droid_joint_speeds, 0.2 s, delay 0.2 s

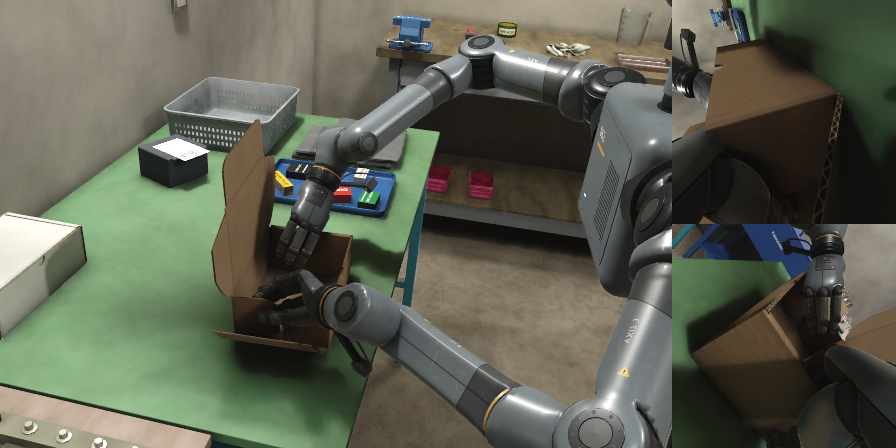R joints 76 60 -87 99 114 -28 -61, 612 -74 887, 34 11 -93, -3 99 10, 21, tips 17 34 122, 26 73 124, 6 71 125, -15 69 121. L joints 20 60 -46 115 19 -17 -34, 614 145 907, 88 2 -47, -2 100 0, 0, tips 15 -38 123, 24 -52 124, 6 -52 123, -13 -51 121. Torso joints 643. Base. Camera 381 963 1548, 14 -86 -49, -98 -18 5

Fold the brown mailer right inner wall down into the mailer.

[-0.03, 0.00, 0.04, -0.01, 0.04, -0.01, -0.05, 0.98, 0.002, 0.018, -0.005, 0.000, -0.013, -0.003, 0.000, -0.008, -0.002, 0.000, -0.006, -0.003, 0.00, 0.00, 0.00, 0.00, 0.00, 0.00, 0.00, 1.00, 0.000, 0.000, 0.000, 0.000, 0.000, 0.000, 0.000, 0.000, 0.000, 0.000, 0.000, 0.000, 0.000, 0.000, 0.000, 0.00]
